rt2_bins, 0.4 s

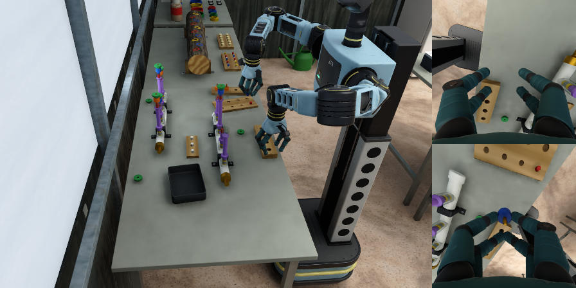R 356 -200 158, -2 -2 -100, -86 -50 3, 17, tips 19 -15 130, 19 18 131, -19 5 127, -19 -5 126. L 330 147 117, -1 0 -100, 97 26 0, 46, tips 18 31 131, 19 -31 131, -19 -31 131, -19 31 131. Base. Camera 637 1142 904, -8 -79 -61, -100 8 2

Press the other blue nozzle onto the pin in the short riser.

0 147 197 150 128 130 128 251 128 128 128 128 128 128 128 128 128 128 128 128 128 128 128 128 128 128 151 128 128 128 128 128 128 128 128 128 128 128 128 128 128 128
